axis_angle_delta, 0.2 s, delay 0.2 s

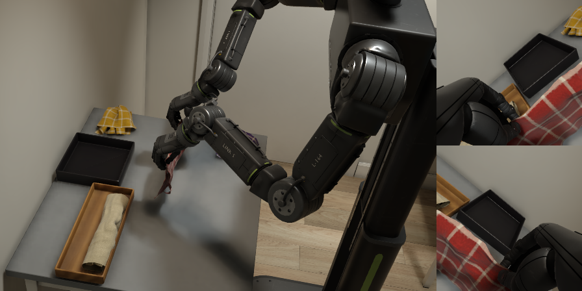R 479 -135 158, 0 8 -100, 100 1 0, 0, tips 13 36 102, 17 48 104, 3 48 104, -11 45 103, -23 46 92. L 479 22 158, -1 -6 -100, -100 -1 1, 0, tips 14 -38 102, 18 -48 105, 3 -46 104, -11 -43 102, -23 -45 91. Base. Camera 286 1093 1111, 5 -78 -63, -98 -15 11

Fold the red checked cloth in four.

right position: 0.5 -0.4 0.1; rotation: -0.43 -0.87 -0.24 0.1; thumb: 0.2 1.4 -0.6; index: 0.0 -0.9 -0.4; middle: 0.0 -0.2 -0.1; ring: 0.0 0.0 0.0; little: 0.0 0.0 0.0
left position: 0.5 -0.5 0.1; rotation: -0.63 -0.77 -0.05 0.2; thumb: 0.1 -1.1 -0.5; index: -0.1 1.1 -0.4; middle: 0.0 0.2 -0.1; ring: 0.0 0.0 0.0; little: 0.0 0.0 0.0
